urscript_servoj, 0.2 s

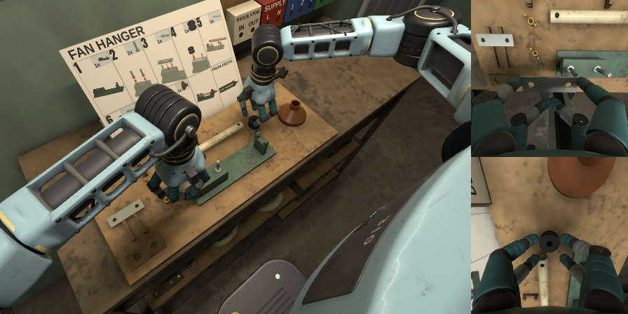R joints 76 47 -90 94 79 -80 -130, 494 -215 63, 0 0 -100, -100 3 0, 32, tips 19 -24 131, 19 24 131, -19 24 131, -19 -24 131. L joints 79 36 -86 115 -100 92 -13, 396 84 131, 0 1 -100, -3 -100 -1, 78, tips 19 47 131, 19 -47 131, -19 -5 130, -19 6 130. Torso joints 755. Base. Camera 161 178 625, 39 -38 -84, -65 -76 5
servoj([1.3238, 0.8236, -1.5791, 1.6464, 1.3809, -1.3944, -2.2744]) # right
rq_move(183) # right
set_thumb([0.019, -0.024, 0.131]) # right
set_index([0.019, 0.024, 0.131]) # right
set_middle([-0.019, 0.024, 0.131]) # right
set_ring([-0.019, -0.024, 0.131]) # right
servoj([1.3776, 0.6325, -1.5034, 2.0103, -1.7393, 1.6004, -0.2284]) # left
rq_move(78) # left
set_thumb([0.019, 0.047, 0.131]) # left
set_index([0.019, -0.047, 0.131]) # left
set_middle([-0.019, -0.005, 0.130]) # left
set_ring([-0.019, 0.006, 0.130]) # left
set_torso([0.755])
set_base([0.000, 0.000, 0.0000])

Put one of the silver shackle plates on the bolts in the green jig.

servoj([1.3239, 0.8253, -1.5789, 1.6488, 1.3811, -1.3944, -2.2738]) # right
set_thumb([0.019, -0.023, 0.131]) # right
servoj([1.3653, 0.4376, -1.5217, 1.9385, -1.7669, 1.5998, -0.1063]) # left
rq_move(112) # left
set_thumb([0.019, 0.027, 0.130]) # left
set_index([0.019, -0.016, 0.127]) # left
set_middle([-0.019, 0.018, 0.116]) # left
set_ring([-0.019, -0.018, 0.116]) # left
set_base([0.000, 0.000, 0.0002])
